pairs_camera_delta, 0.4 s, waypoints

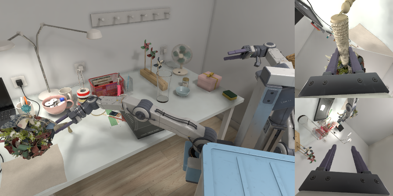R 469 -245 1084, -99 17 -4, -2 -32 -95, 50. L -486 162 976, -79 56 -22, 60 80 -11, 29. Camera 786, 1 -84 -55

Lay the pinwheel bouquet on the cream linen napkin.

R: position x=+0 y=+0 z=+0 | L: position x=-27 y=+57 z=-58 rotation rx=-1.0 ry=-0.3 rz=+0.4 grip=-28
